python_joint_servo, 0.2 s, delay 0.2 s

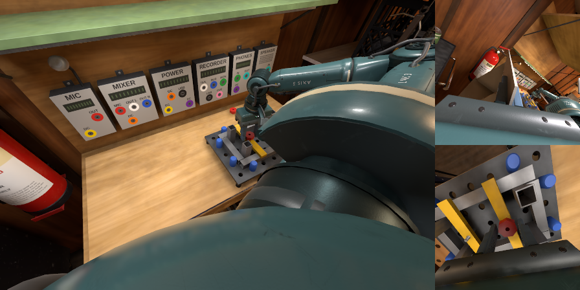R joints 76 101 -96 116 -96 72 -135, 290 -477 103, 0 0 -100, 47 88 0, 43. L joints 49 124 -77 88 26 83 98, 293 539 408, 70 -71 -1, -62 -62 48, 3. Torso joints 465. Base. Head -49 48. Camera 81 -59 551, 44 -50 -74, -75 -66 0
right.servo_j([1.329, 1.762, -1.670, 2.030, -1.684, 1.248, -2.364])
right.gripper.move(0.043)
left.servo_j([0.863, 2.163, -1.350, 1.530, 0.448, 1.457, 1.719])
left.gripper.move(0.003)
torso.move(0.465)
base.move(0.000, 0.000, 0.000)
head.move(-0.850, 0.840)

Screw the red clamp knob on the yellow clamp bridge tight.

right.servo_j([1.286, 1.760, -1.633, 2.029, -1.678, 1.240, -2.924])
right.gripper.move(0.029)
left.servo_j([0.868, 2.160, -1.356, 1.532, 0.458, 1.460, 1.717])
left.gripper.move(0.000)
